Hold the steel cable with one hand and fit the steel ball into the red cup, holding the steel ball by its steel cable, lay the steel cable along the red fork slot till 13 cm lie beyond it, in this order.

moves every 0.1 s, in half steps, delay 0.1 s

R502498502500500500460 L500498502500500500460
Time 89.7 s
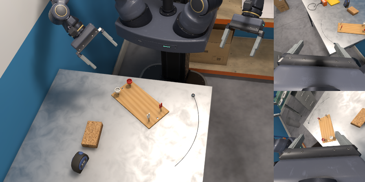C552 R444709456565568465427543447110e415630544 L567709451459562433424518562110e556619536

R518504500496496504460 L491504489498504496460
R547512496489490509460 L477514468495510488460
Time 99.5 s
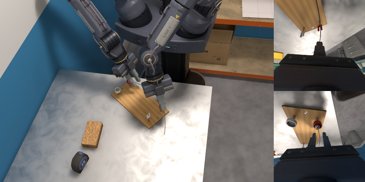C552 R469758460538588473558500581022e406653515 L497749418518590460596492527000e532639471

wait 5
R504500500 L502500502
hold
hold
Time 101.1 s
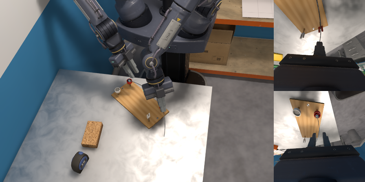C552 R468741461538588473558500581022e404647525 L497752418516592463596494526000e532641469

R491424509 L502516500505500507500
R491440509 L502516500506500505500e512512483
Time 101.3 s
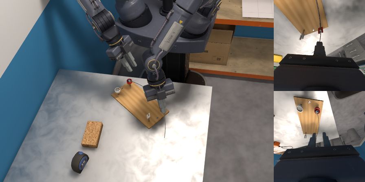C552 R467732462538588473558500581022e403644531 L497753417514593466596496526000e533642468

R495466506 L502514502506500505500
R500488502 L502514500506500505500
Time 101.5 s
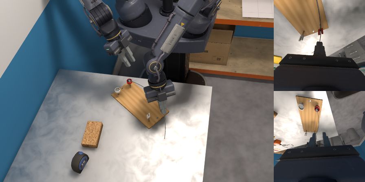C552 R466727462538588473558500581022e403641536 L497755417512594468596496526000e534643466

L502508500504500504500
hold
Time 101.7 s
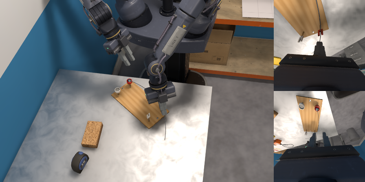C552 R466726462538588473558500581022e403641537 L497757417511595470596498526000e536644465

hold
hold
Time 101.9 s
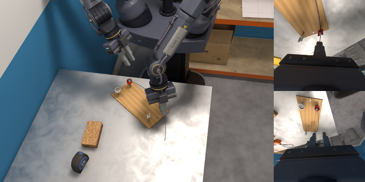C552 R466726462538588473558500581022e403641537 L497757417510595470596498526000e536644465

R500498502 L500500502500500500522
hold
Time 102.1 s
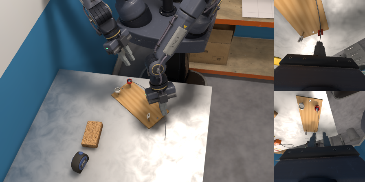C552 R466726462538588473558500581022e403641537 L497757417510595470597498526000e536644465

hold
hold
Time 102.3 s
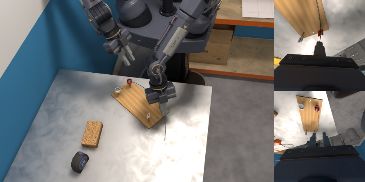C552 R466726462538588473558500581022e403641537 L497757417510595470596498526005e536644465

hold
hold
